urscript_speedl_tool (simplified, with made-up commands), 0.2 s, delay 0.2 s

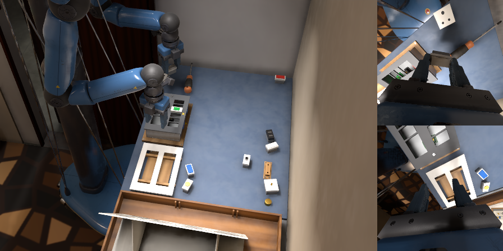R -117 1224 1096, 0 100 0, 90 0 -44, 53. L -71 1251 1417, 0 100 0, 83 0 56, 44. Base. Camera 2214, 0 75 66, 100 0 0

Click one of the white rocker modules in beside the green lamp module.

right: speedl(in_tool([0.000, 0.000, 0.000, 0.00, 0.00, 0.00]), a=5)
right: rq_move(112)
left: speedl(in_tool([0.000, 0.000, 0.000, 0.00, 0.00, 0.00]), a=5)
left: rq_move(159)
set_base([-0.025, 0.023, -0.44])
